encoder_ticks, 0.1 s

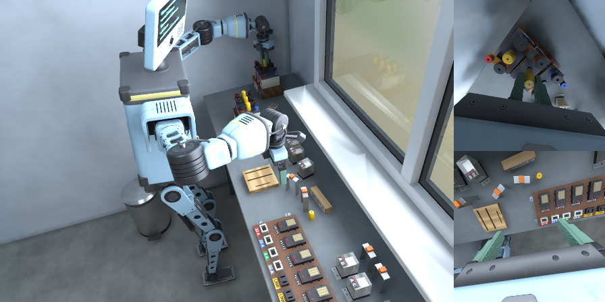R joints 1 109 8 119 106 -81 30, 333 -436 250, 0 1 -100, 0 -100 -1, 110. L joints 107 45 -107 54 -78 84 -143, 571 457 185, 0 0 -100, 49 -87 0, 19. Torso joints 512. Base. Camera 96 -1275 1113, 7 76 -65, 96 -22 -15
2055,3283,2141,3399,3259,1132,2390,110,3260,2560,827,2658,1157,3002,418,19,512,0,0,2048

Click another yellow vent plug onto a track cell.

2054,3283,2141,3399,3259,1132,2390,110,3257,2559,827,2656,1157,2999,417,0,512,0,0,2048
